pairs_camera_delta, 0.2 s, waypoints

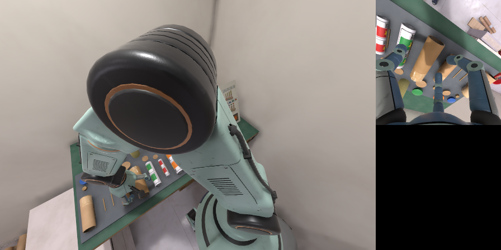R -240 280 547, 0 63 78, -83 44 -35, 71, tips 0 -75 147, 24 14 147, -24 14 147. Base. Camera 700, 0 -63 -77

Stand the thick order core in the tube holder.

position x=-3 y=+13 z=+0 rotation rx=-0.5 ry=-0.1 rz=+0.7 grip=+1 index index_x=+0 index_y=+0 index_z=+0 middle middle_x=+0 middle_y=+0 middle_z=+0
